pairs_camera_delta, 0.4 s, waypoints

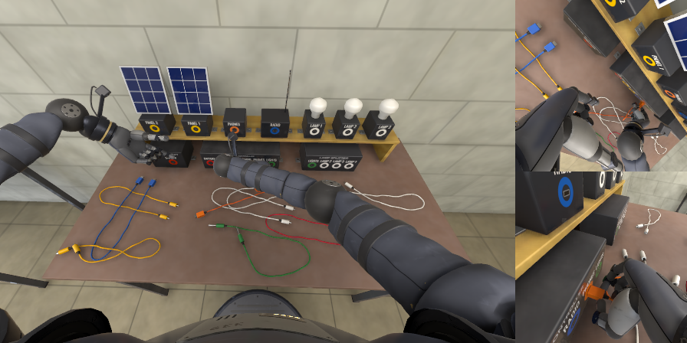R 5 -7 797, -1 13 99, 100 0 1, 5, tips 15 33 106, 19 61 108, 6 45 62, -10 43 56, -22 42 51. L -265 -68 586, 97 18 18, 24 -37 -90, 71, tips 15 12 123, 15 -104 124, 6 -44 74, -10 -40 66, -21 -39 60. Base. Head 0 53. Camera 656, 0 -61 -79

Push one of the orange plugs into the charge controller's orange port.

R: position x=+0 y=-2 z=+2 grip=+3 thumb thumb_x=+0 thumb_y=-3 thumb_z=+1 index index_x=+0 index_y=+2 index_z=+0 middle middle_x=+0 middle_y=-1 middle_z=+0 ring ring_x=+0 ring_y=+0 ring_z=+0 little little_x=+0 little_y=+0 little_z=+0 | L: position x=+0 y=+0 z=+1 rotation rx=-0.1 ry=+0.0 rz=+0.0 grip=+1 thumb thumb_x=+0 thumb_y=+0 thumb_z=+0 index index_x=+0 index_y=-2 index_z=+0 middle middle_x=+0 middle_y=+0 middle_z=+0 ring ring_x=+0 ring_y=+0 ring_z=+0 little little_x=+0 little_y=+0 little_z=+0 | base forward=-1 left=+0 turn_left=+0.0
